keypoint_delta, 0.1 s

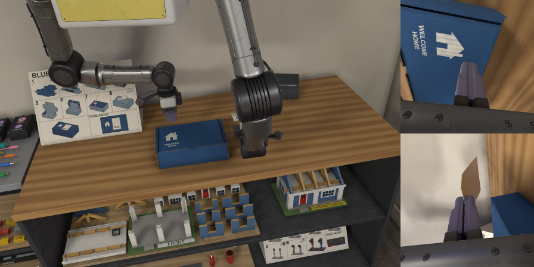R 94 686 1033, -3 9 99, 0 100 -9, 0. L -169 687 1087, 0 100 0, -10 0 100, 0. Base. Camera 824, -5 58 82, 100 9 0

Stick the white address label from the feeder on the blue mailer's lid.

R456504481494501499494492500 L500500500499500501499500501 B500500500
